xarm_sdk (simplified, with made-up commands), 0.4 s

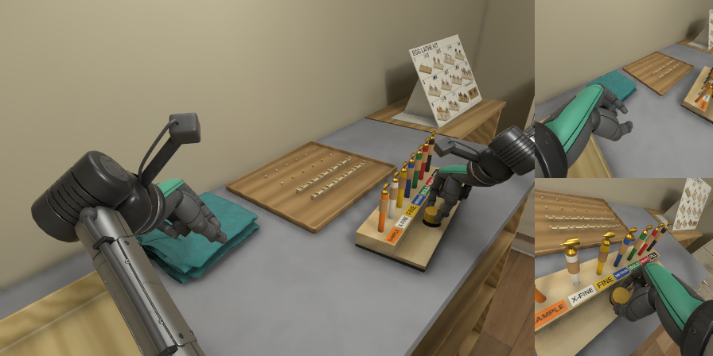R 478 -120 51, 19 17 -97, 65 -76 -1, 19, tips 15 23 124, 16 69 125, 7 45 63, -10 42 56, -22 42 51. L 610 336 194, -19 -54 -82, -94 35 -1, 8, tips 15 -31 124, 16 -63 125, 6 -44 74, -10 -40 66, -22 -39 60. Base. Camera 255 538 489, 66 -57 -48, -68 -73 -7
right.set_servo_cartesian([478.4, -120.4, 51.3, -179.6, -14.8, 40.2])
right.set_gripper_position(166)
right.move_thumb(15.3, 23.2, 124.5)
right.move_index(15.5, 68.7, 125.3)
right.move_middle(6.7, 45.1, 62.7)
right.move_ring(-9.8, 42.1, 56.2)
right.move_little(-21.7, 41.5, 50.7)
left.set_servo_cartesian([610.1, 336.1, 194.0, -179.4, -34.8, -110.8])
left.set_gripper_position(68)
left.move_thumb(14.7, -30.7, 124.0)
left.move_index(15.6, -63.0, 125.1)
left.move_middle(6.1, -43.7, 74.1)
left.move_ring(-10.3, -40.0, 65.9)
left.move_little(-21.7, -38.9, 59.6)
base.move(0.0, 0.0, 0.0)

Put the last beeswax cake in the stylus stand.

right.set_servo_cartesian([479.0, -120.8, 48.4, -179.5, -14.8, 40.2])
right.set_gripper_position(29)
right.move_thumb(16.3, 35.2, 122.2)
right.move_index(16.9, 57.0, 122.3)
right.move_middle(6.8, 44.7, 62.9)
right.move_ring(-9.9, 42.3, 56.1)
right.move_little(-21.2, 41.1, 51.5)
left.set_servo_cartesian([610.4, 336.3, 193.5, -179.5, -34.8, -110.8])
left.set_gripper_position(65)
left.move_thumb(14.9, -31.0, 124.1)
left.move_index(15.2, -63.4, 125.0)
left.move_middle(5.9, -43.3, 73.6)
left.move_ring(-10.4, -40.1, 66.1)
left.move_little(-20.7, -38.6, 59.5)
base.move(0.0, -0.2, 0.0)
